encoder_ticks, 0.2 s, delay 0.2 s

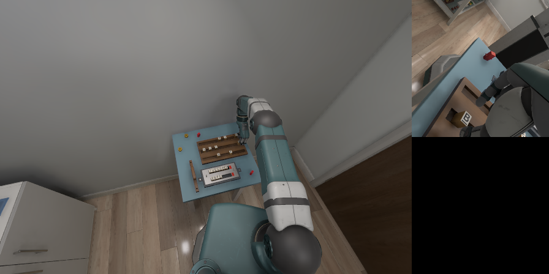R joints -14 80 48 86 167, 585 123 61, -1 14 -99, -91 -41 -5, 22, tips 15 21 124, 15 73 125, 7 44 74. Torso joints 760. Base. Head 14 56. Camera 9 191 899, 54 14 -83, 25 -97 0
1889,2957,2598,3031,3946,22,15,21,124,15,73,125,7,44,74,760,0,0,2048,2212,2686

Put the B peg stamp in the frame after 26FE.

1888,2960,2596,3029,3947,22,15,22,124,15,72,125,6,44,74,760,0,0,2048,2212,2686
